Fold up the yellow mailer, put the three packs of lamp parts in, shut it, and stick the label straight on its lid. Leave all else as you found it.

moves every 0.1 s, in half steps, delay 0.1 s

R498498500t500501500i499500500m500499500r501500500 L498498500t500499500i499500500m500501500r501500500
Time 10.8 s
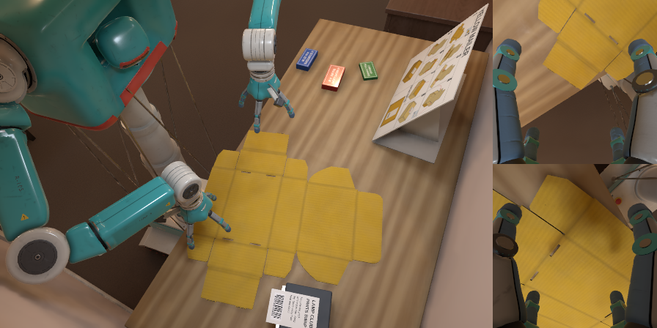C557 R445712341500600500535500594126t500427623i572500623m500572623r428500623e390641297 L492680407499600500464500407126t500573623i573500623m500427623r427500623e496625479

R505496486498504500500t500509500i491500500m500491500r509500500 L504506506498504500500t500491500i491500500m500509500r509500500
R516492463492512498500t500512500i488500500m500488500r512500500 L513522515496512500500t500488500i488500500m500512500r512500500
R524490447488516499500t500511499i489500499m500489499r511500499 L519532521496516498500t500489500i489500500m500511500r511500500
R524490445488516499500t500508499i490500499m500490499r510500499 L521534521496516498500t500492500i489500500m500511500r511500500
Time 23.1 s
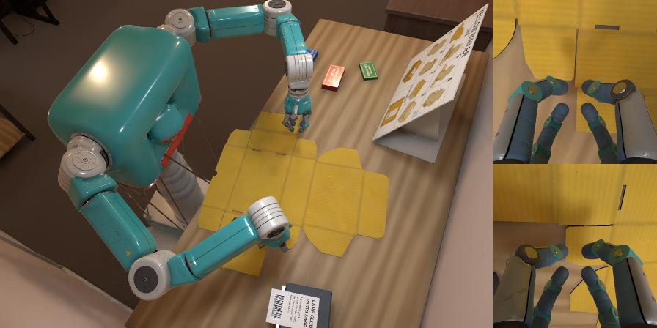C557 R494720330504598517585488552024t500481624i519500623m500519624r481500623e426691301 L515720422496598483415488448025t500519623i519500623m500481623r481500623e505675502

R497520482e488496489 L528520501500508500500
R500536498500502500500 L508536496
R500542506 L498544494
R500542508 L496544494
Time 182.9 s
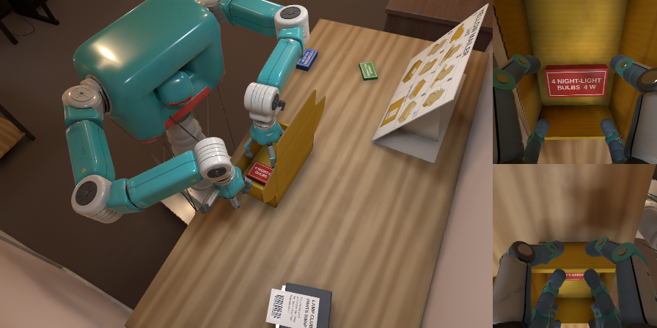C557 R469703356507599512478489597034t500476623i523500623m500523623r476500623e395668338 L493707395500600499598500521094t500554623i553500623m500447623r447500623e517656464

L547496610502520500500
L545496610502538500500
L543496612502546500500
L541496612502548500500
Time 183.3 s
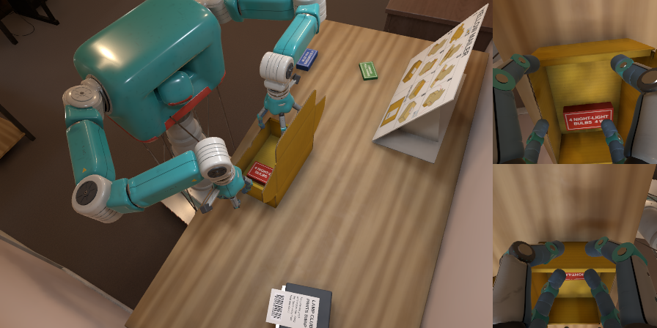C557 R469703356507599512478489597034t500476623i523500623m500523623r476500623e395668338 L503705418501600500600499507096t500555623i554500623m500446623r446500624e530655486

L539498614502548500500
L537498615500548500500
L533500615502548500500
L531500615502548500500
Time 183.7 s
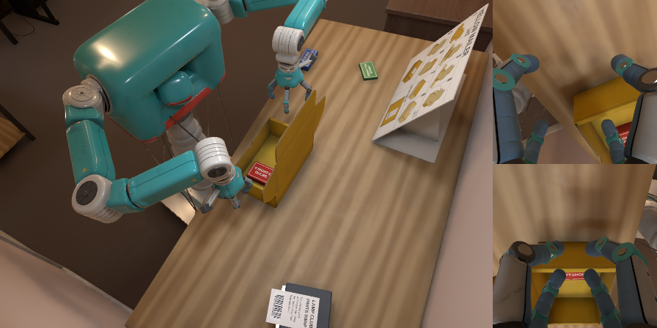C557 R469703356507599512478489597034t500476623i523500623m500523623r476500623e395668338 L512705443500600499596499471096t500555623i554500623m500445623r445500623e536655512

L531500615502546500500
L533500615502546500500
L533500615502548500500
L533500615500548500500
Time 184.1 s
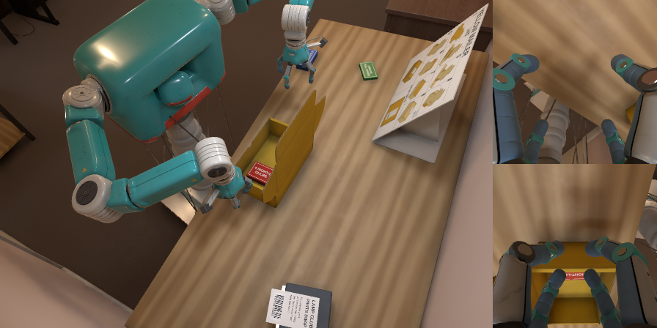C557 R469703356507599512478489597034t500476623i523500623m500523623r476500623e395668338 L519706468500600500580500440096t500555623i554500623m500445623r445500623e531653540

L533498617502548500500
L531498615502548500500
L531502613502548500500
L531510611500546500500
